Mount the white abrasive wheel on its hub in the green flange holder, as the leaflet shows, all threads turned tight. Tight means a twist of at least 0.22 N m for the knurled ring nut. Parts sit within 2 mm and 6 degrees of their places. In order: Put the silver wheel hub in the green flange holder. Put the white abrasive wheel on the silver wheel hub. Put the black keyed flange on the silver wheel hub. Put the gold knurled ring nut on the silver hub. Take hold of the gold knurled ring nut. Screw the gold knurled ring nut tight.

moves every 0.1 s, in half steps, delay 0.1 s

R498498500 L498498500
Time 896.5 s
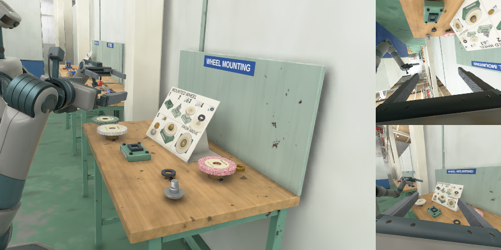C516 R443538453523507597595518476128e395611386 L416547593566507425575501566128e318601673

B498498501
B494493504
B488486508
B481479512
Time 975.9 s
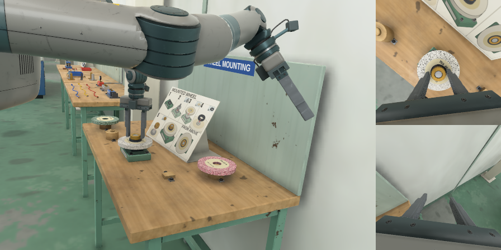C516 R579541428563576485476500403074e490504368 L451606553501600500600499499056e404473581

L499498499500352500500
L499498499500352500500
L499498499500350500500
L497498497500350500500
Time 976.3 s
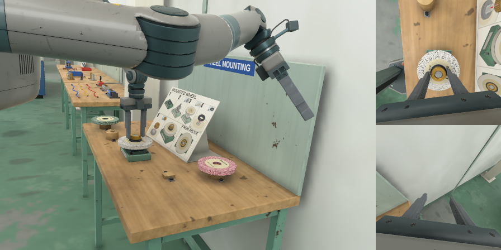C516 R579541428563576485476500403074e490504368 L451606553500600500568500573056e402475581

L497498497499350499500
L497498497499350499500
L499498499500350500500
L499498499500350500500
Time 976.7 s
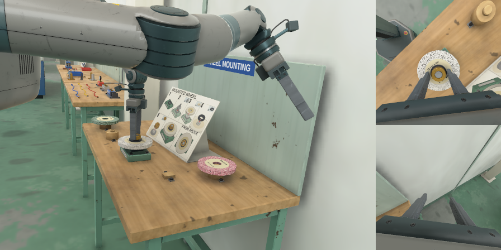C516 R579541428563576485476500403074e490504368 L451606553500600500492500600056e400476582

L499498499500356500500
L497498497500382500500
L496498499500414500481
hold
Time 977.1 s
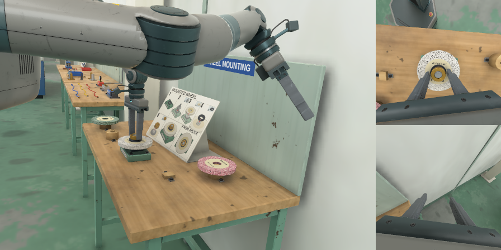C516 R579541428563576485476500403074e490504368 L451606553500600500430500571052e399477582

L499496499501488499500
L499496499501538499500
L499498499501582499500
L499498499500612500500
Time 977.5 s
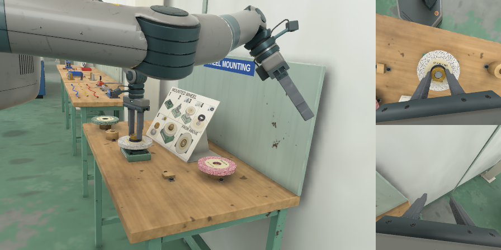C516 R579541428563576485476500403074e490504368 L451606553501600500437500578046e399477582

L499498499501624501500
L497498497503628500500
L497498497501630499500
L497498497501632499500
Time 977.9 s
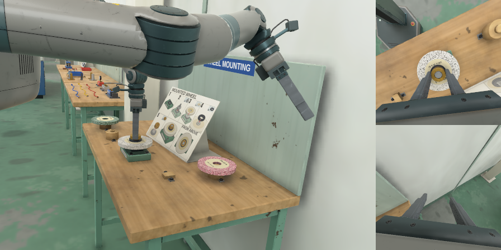C516 R579541428563576485476500403074e490504368 L451606553501600500502500600046e400476582

L497498497500632500500
L497498497503632500500
L497498497503632500500
L497498497503632500500
